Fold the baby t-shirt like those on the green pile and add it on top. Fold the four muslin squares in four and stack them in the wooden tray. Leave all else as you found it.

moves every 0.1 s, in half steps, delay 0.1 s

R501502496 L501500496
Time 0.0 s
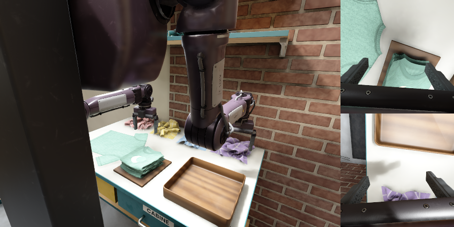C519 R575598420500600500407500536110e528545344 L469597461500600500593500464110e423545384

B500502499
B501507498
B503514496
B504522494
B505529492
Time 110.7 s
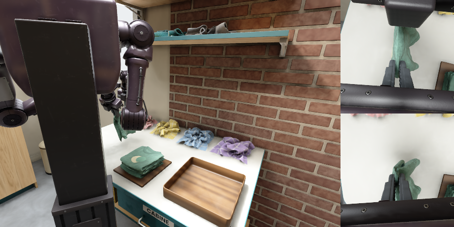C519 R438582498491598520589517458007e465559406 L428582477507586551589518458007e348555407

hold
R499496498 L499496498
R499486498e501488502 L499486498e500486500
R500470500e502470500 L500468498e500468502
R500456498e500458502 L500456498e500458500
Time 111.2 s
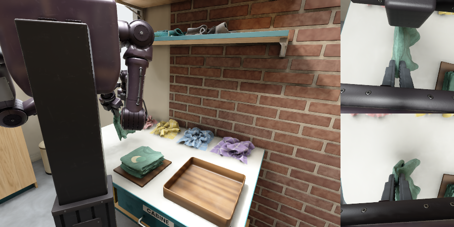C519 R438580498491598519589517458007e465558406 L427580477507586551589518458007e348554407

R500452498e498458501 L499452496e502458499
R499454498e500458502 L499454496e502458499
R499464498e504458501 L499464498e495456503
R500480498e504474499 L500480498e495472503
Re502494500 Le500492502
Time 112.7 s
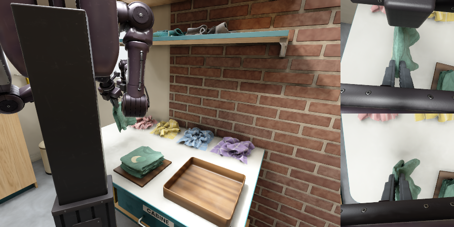C519 R438568498491598520589517458007e467545406 L428568477507586551589517458007e348541407

hold
B499501495
B498501487
B497501477
B495502467
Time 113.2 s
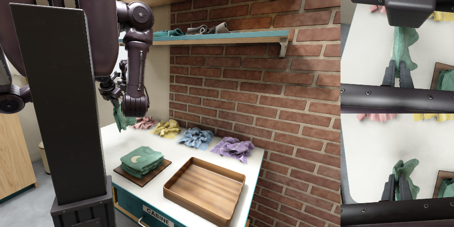C519 R439568497491598520589517457007e467545405 L429568477508586551589517457007e348541408

B493503457
B492504449
B492505442
B491505436
B490505431
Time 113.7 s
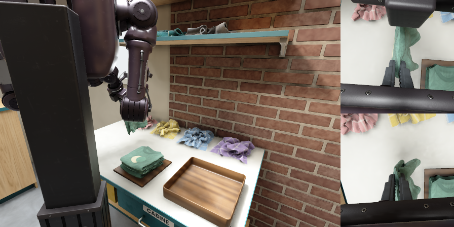C519 R458568489495598521580517442007e469545393 L444568470516586549580518442007e353541417

B489505427
B489506424
B488506422
B488506422
B489506423
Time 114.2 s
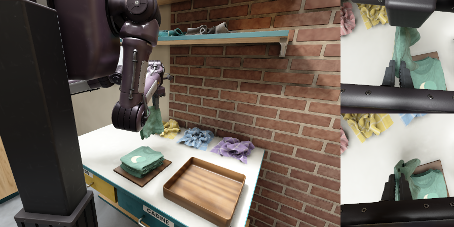C519 R485568468501598522560517422007e468545374 L466568454529586542560518422007e363541429

B489506425
B490505429
B491505434
B491505440
B492504447
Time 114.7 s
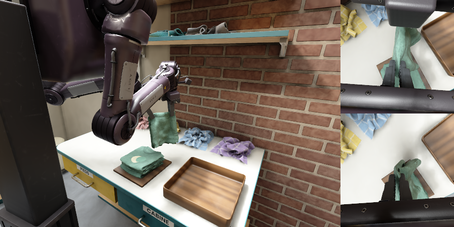C519 R504568441507598521536517408007e462545355 L482568433540586532536518408007e376541438

B493503456
B495502464
B496502473
B498501483
B499500493
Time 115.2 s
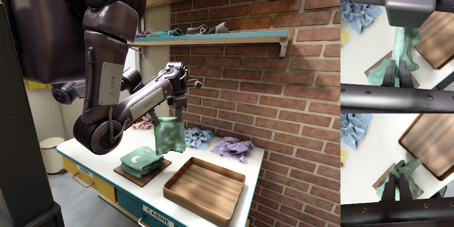C519 R511568424510598519520517404007e456545346 L489568419545586525521518404007e385541441

hold
hold
hold
hold
hold
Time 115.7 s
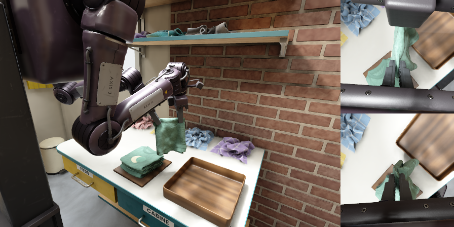C519 R512568423510598519519517403007e455545345 L489568419545586525519518403007e385541441

hold
hold
hold
hold
hold
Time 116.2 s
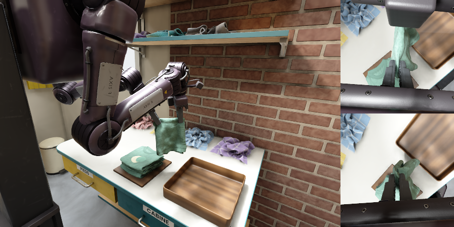C519 R512568423510598519519517403007e455545345 L489568418545586525519518403007e385541441

hold
hold
Le495498505
hold
hold
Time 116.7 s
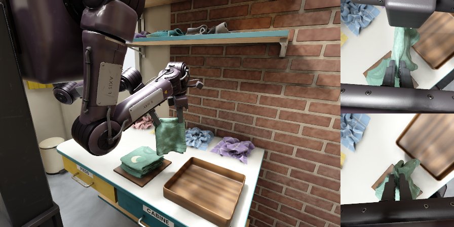C519 R512568423510598519519517403007e455545345 L489568418545586525519518403007e385541442

Le501498506
hold
Le507498506
hold
Le512498501
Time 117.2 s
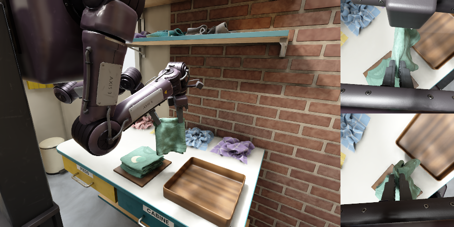C519 R512568423510598519519517403007e455545345 L489568418545586524519517403007e385540443

hold
Le517498498
hold
Le522498495
Le527498492
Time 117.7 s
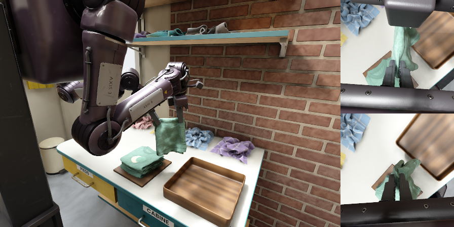C519 R512568423510598519519517403007e455545345 L489568419545586524519517403007e390539443

Le525498491
R497498503500502500500 L497498505502502500500
R495498511501506502500 L496496518501506502500
R493498521503512505500 L493496531501510504500
R491496531504516507500 L491496541503516505500
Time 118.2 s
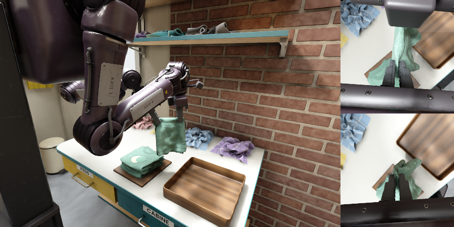C519 R512568424510598519516518403007e456546347 L489568421545586523516518403007e389541439

R492496533504518507500 L491496547505518505500
R492496533504518507500 L491496549505518505500
R490498533504518509500 L491496547505520505500
R489498530504518509500 L492498545503518505500
R489498530504518507500 L492498545503518505500
